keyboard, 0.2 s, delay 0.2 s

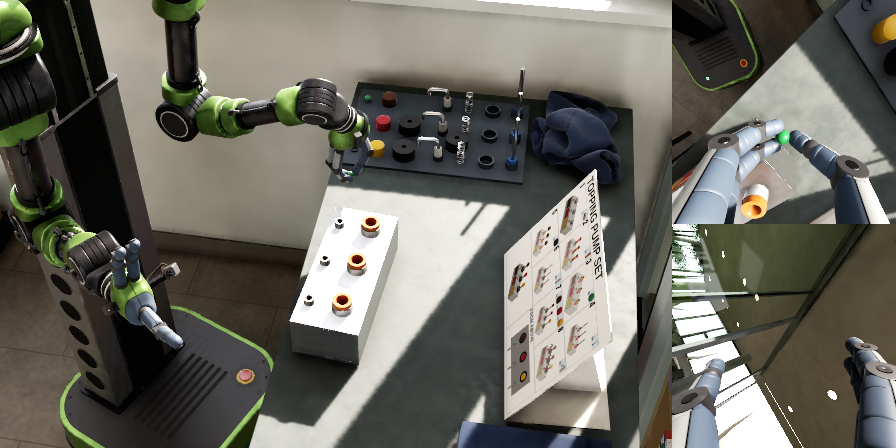R -294 1042 890, 43 -69 -57, -42 -72 56, 126, tips 0 -75 146, 12 74 147, -12 74 147. L -11 1407 1537, 0 100 1, 86 -1 51, 5, tips 0 13 144, 12 -9 146, -12 -9 146. Base. Camera 1551, -2 71 70, 100 3 0

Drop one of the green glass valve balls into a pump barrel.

L> a2 r3 s49 e7 x5
